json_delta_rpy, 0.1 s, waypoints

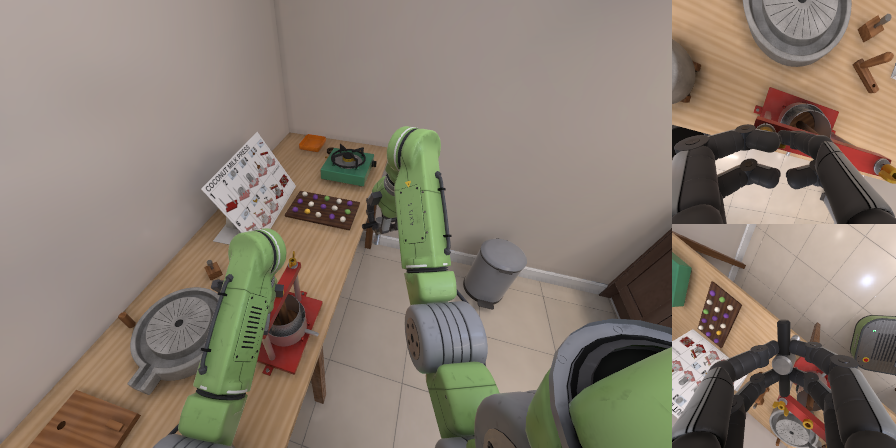R 593 -286 342, 31 1 -95, -95 -5 -31, 7, tips 18 -11 146, 18 12 146, -18 11 146, -18 -12 146. L 500 45 224, 16 14 -98, 95 -29 12, 0, tips 1 -1 146, 18 -11 108, -18 -11 108, -18 11 108. Base. Camera 114 -25 846, 69 -21 -69, -29 -96 0

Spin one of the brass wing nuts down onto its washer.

{"right": {"position": {"x": -1.2, "y": 0.1, "z": 1.1}, "rotation": {"roll": 0.0, "pitch": 0.1, "yaw": 0.3}, "grip": 0.00, "thumb": {"thumb_x": -0.1, "thumb_y": 24.3, "thumb_z": -13.8}, "index": {"index_x": -1.0, "index_y": -38.0, "index_z": -26.0}, "middle": {"middle_x": 1.0, "middle_y": -38.0, "middle_z": -26.0}, "ring": {"ring_x": 1.0, "ring_y": 35.0, "ring_z": -21.0}}, "left": {"position": {"x": -2.1, "y": -5.2, "z": 2.6}, "rotation": {"roll": -0.1, "pitch": -0.2, "yaw": 0.0}, "thumb": {"thumb_x": -1.1, "thumb_y": 3.8, "thumb_z": 1.6}, "index": {"index_x": 0.0, "index_y": -0.6, "index_z": 0.4}, "middle": {"middle_x": 0.0, "middle_y": -0.2, "middle_z": -0.4}, "ring": {"ring_x": 0.0, "ring_y": 0.1, "ring_z": 0.2}}, "base": {"forward": -0.2, "left": -0.1, "turn_left": 0.0}}
